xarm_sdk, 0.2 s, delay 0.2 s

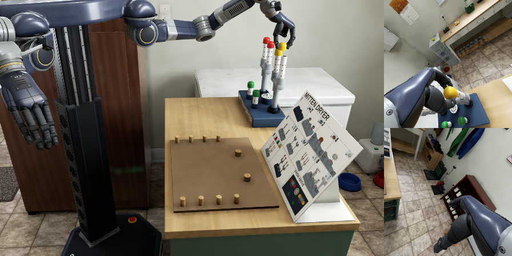R 464 -361 371, 0 0 -100, 100 0 0, 96, tips 15 -12 123, 21 106 124, 4 106 125, -13 107 122, -28 104 102. L 440 657 379, 0 -1 -100, -51 -86 1, 26, tips 15 -25 124, 24 -66 125, 6 -66 125, -10 -42 56, -22 -42 51. Base. Camera 1194 -587 756, -63 61 -48, 69 72 1
right.set_servo_cartesian([464.4, -360.9, 370.5, -179.9, 0.0, 90.0])
right.set_gripper_position(850)
right.move_thumb(15.0, -12.0, 123.1)
right.move_index(21.1, 105.7, 124.2)
right.move_middle(4.0, 106.3, 125.3)
right.move_ring(-12.5, 106.7, 121.6)
right.move_little(-28.1, 104.4, 102.2)
left.set_servo_cartesian([440.2, 656.7, 378.9, 179.6, -0.3, -30.6])
left.set_gripper_position(232)
left.move_thumb(15.3, -25.2, 124.4)
left.move_index(24.4, -66.3, 125.5)
left.move_middle(6.2, -66.5, 125.1)
left.move_ring(-10.0, -42.2, 56.1)
left.move_little(-21.9, -41.9, 50.6)
base.move(0.0, 0.0, 0.0)

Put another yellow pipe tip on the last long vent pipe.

right.set_servo_cartesian([464.1, -361.2, 370.5, -179.9, -0.1, 90.0])
left.set_servo_cartesian([441.0, 683.1, 383.5, 180.0, 0.2, -29.1])
left.set_gripper_position(100)
left.move_thumb(16.8, -41.0, 120.8)
left.move_index(22.8, -57.8, 123.6)
left.move_middle(6.1, -60.0, 123.1)
left.move_ring(-10.1, -42.4, 56.0)
left.move_little(-21.3, -41.5, 50.9)
base.move(0.0, 0.1, 0.0)
